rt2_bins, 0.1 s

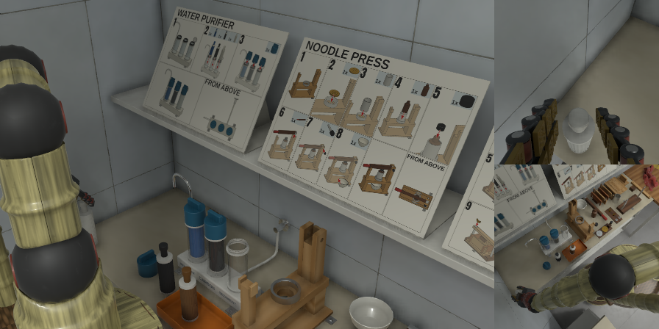R 279 641 164, 47 45 -76, 70 -72 1, 44. Camera -119 -680 992, 54 69 -48, 79 -61 -1

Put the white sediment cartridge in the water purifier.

0 128 128 128 128 128 128 247
